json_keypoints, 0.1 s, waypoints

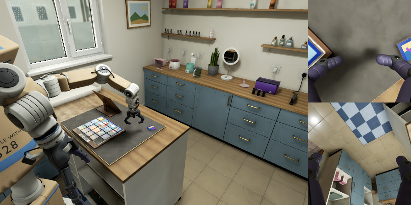R 439 -134 1249, 27 11 -96, -39 92 0, 126, tips 0 -74 146, 0 74 147. L 343 610 915, -7 27 -96, 94 33 2, 53, tips 0 35 133, 0 -34 133. Base. Camera 703 -439 1675, -18 86 -47, 98 20 0
{"right": {"points": [407.4, -147.2, 1364.0, 468.1, -200.8, 1249.2, 410.8, -66.4, 1249.2], "thumb": [0.0, -74.4, 146.1], "index": [0.0, 73.7, 146.7]}, "left": {"points": [352.0, 577.8, 1030.0, 377.6, 622.2, 915.6, 309.2, 598.0, 913.9], "thumb": [0.0, 34.7, 133.0], "index": [0.0, -34.5, 133.3]}, "base": [0.0, 0.0, 0.000]}

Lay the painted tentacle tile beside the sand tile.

{"right": {"points": [407.0, -146.9, 1363.8, 467.3, -200.5, 1248.8, 410.9, -65.7, 1249.3], "index": [0.0, 73.6, 146.7]}, "left": {"points": [374.0, 588.4, 1024.0, 415.0, 625.1, 911.3, 342.8, 629.2, 909.6], "thumb": [0.0, 34.7, 132.6], "index": [0.0, -34.4, 133.3]}, "base": [-0.3, 0.3, -0.001]}
